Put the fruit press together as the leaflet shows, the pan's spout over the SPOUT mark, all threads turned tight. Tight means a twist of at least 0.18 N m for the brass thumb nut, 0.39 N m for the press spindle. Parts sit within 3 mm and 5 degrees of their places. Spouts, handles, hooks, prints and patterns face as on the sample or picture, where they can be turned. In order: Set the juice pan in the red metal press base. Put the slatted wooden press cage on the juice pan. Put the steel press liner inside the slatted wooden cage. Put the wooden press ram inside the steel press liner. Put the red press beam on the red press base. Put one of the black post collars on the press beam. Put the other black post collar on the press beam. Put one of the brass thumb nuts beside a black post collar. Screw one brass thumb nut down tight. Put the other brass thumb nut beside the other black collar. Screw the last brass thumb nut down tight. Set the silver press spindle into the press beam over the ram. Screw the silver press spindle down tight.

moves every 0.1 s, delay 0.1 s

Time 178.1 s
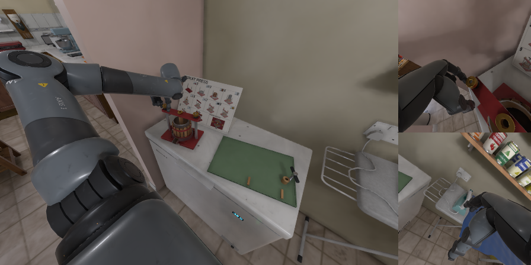C543 R647552240500600500566501575096t517487622i529606623m506607625r482607621e606563158 L454593405500600500583500444027t517483624i526423626m506456575r487460567e417523321 E542543

R501500499 L522499512i500503499
R501500498 L524499501i500505499
L520499490i500506499
L508499481
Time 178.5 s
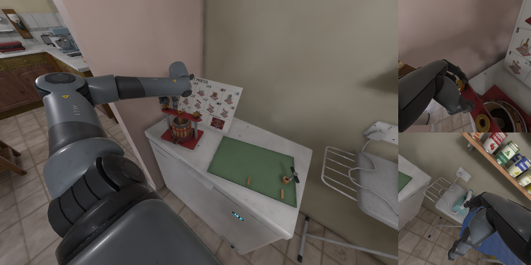C543 R647552240500600499566501575096t517487622i529606623m506607625r482607621e606563158 L462593408500600499583500444026t517483624i526424625m506456575r487460567e419536328 E542543

R499500500 L497499478i500501500
L494500485i500499501
R499499500 Li500497501
hold
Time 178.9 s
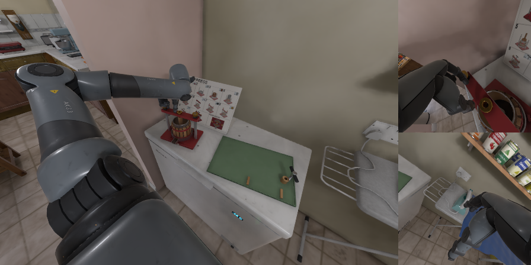C543 R647552240500600500566501575096t517487622i529606623m506607625r482607621e606563159 L462592402500600501583500444025t517483624i526427625m506456575r487460567e417530326 E542543

R500500502 L498502501i501496500
hold
L496502500i501494500
R499499500 L489502496
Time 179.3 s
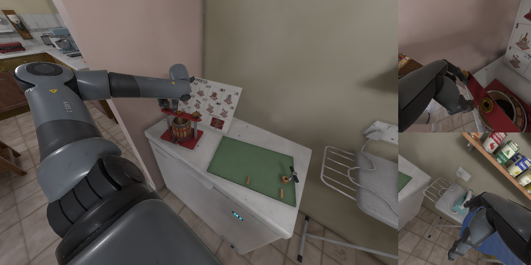C543 R647552240500600500566501575096t517487622i529606623m506607625r482607621e606563159 L462592402500600500583500444024t517483624i526428625m506456575r487460567e417529325 E542543

L480502493i501493501
L476502499i501491501
L478502510
L490502520i501493500
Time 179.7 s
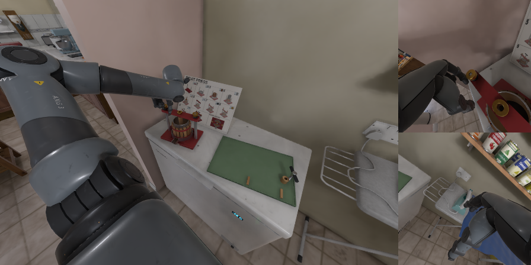C543 R647552240500600500566500575096t517487622i529606623m506607625r482607621e606563159 L455592401500600501583501444027t517483624i526423625m506456575r487460567e417521321 E542543

L503501523i500501500
L514499519i500504500
R501501498 L521499512i500505500
L522499502i500506500
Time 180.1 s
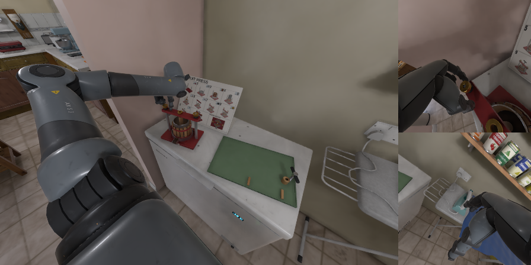C543 R647552240500600499566501575096t517487622i529606623m506607625r482607621e606563158 L457593409500600500583500445029t517483624i527420625m506456575r487460567e417530325 E542543

L519500491i500507499
L509500483
L497500479i500501500
R499499500 L486500480i500498500
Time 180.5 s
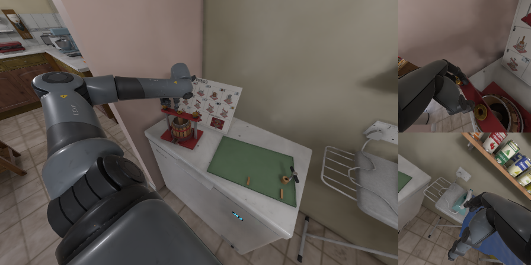C543 R647553240500600499566501575096t517487622i529606623m506607625r482607621e606563158 L463593405500600500583500444025t517483624i526427624m506456575r487460567e418535328 E542543

L478501483
R498499501 L478502488i501494501
L483502495i501493501
L485501507i500498501
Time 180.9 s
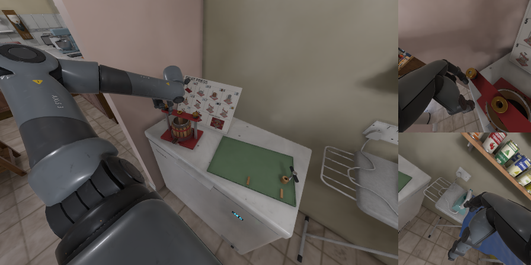C543 R647552240500600500566501575096t517487622i529606623m506607625r482607621e606563159 L456593399500600501583500444026t517483624i526425625m506456575r487460567e417520320 E542543

R501500500 L487500518
L494499526i500501500
L501499529
L503500519
